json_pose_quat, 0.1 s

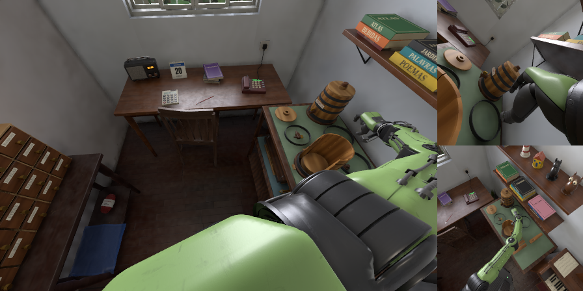R 274 -842 1021, 19 -40 -90, 84 -40 36, 33, tips 15 13 124, 15 80 125, 7 44 74, -10 41 66. Base. Camera 114 -28 1589, 50 -22 -84, -41 -91 0
{"arm": {"position": [0.274, -0.842, 1.021], "rotation": [0.225, 0.837, 0.498, -0.020], "gripper": 0.033, "thumb": [0.015, 0.013, 0.124], "index": [0.015, 0.080, 0.125], "middle": [0.007, 0.044, 0.074], "ring": [-0.010, 0.041, 0.066]}, "base": [0.000, 0.000, 0.000]}

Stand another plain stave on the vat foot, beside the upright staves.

{"arm": {"position": [0.274, -0.842, 0.991], "gripper": 0.034, "thumb": [0.015, 0.014, 0.124]}}
